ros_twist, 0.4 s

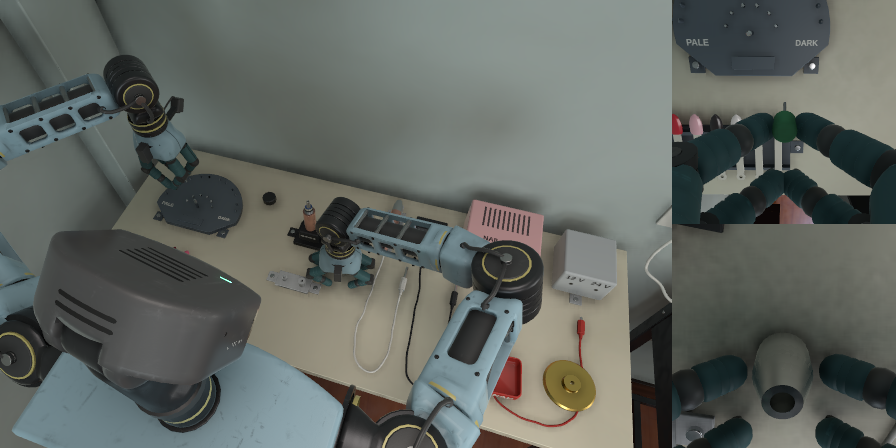R 426 -45 -2, -1 0 -100, 19 -98 0, 32, tips 19 -24 109, 19 24 109, -19 24 109, -19 -24 109. L 439 291 215, 0 0 -100, 0 -100 0, 8, tips 19 12 130, 19 -12 131, -19 -6 130, -19 6 130. Base. Camera -12 -194 901, 53 19 -83, 31 -95 -2

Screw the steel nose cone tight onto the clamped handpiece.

right_twist: {linear: {x: 0.000, y: 0.000, z: 0.000}, angular: {x: 0.00, y: 0.00, z: 0.00}}
right_gripper: {position: 0.017}
right_thumb: {thumb_x: 0.000, thumb_y: 0.026, thumb_z: 0.000}
right_index: {index_x: 0.000, index_y: -0.026, index_z: 0.001}
right_middle: {middle_x: 0.000, middle_y: -0.027, middle_z: 0.000}
right_ring: {ring_x: 0.000, ring_y: 0.026, ring_z: -0.001}
left_twist: {linear: {x: 0.000, y: 0.000, z: 0.000}, angular: {x: 0.00, y: 0.00, z: 0.00}}
left_gripper: {position: 0.000}
left_thumb: {thumb_x: 0.000, thumb_y: 0.000, thumb_z: 0.000}
left_index: {index_x: 0.003, index_y: 0.001, index_z: 0.000}
left_middle: {middle_x: 0.000, middle_y: 0.000, middle_z: 0.000}
left_ring: {ring_x: 0.000, ring_y: 0.000, ring_z: 0.000}
cmd_vel: {linear: {x: 0.000, y: 0.000}, angular: {z: 0.000}}
